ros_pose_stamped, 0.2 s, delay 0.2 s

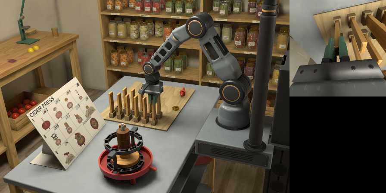R 479 -59 149, 1 0 -100, 100 1 1, 10. Base. Camera -177 1420 971, 39 -81 -44, -91 -41 -5
pose: {position: {x: 0.4794, y: -0.0593, z: 0.1489}, orientation: {x: 0.704, y: 0.711, z: 0.001, w: 0.003}}
gripper: {position: 0.0098}
base: {forward: 0.0000, left: 0.0000, turn_left: 0.000}

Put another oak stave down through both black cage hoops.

pose: {position: {x: 0.4794, y: -0.0593, z: 0.1560}, orientation: {x: 0.704, y: 0.711, z: 0.001, w: 0.003}}
gripper: {position: 0.0065}
